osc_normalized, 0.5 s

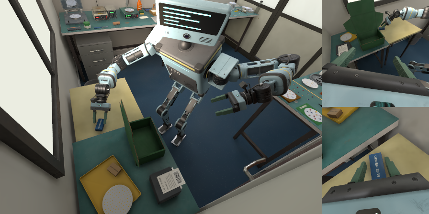R 696 -178 4, 59 48 -65, 64 -77 2, 53. L 333 347 286, 60 -64 -48, -80 -54 -28, 110. Base. Camera 914 427 828, -54 -38 -75, -65 75 9

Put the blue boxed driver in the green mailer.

[0.008, 0.008, -0.137, 0.000, 0.000, 0.000, 0.09, 0.000, 0.000, 0.000, 0.000, 0.000, 0.000, -1.00, 0.000, 0.000, 0.000]
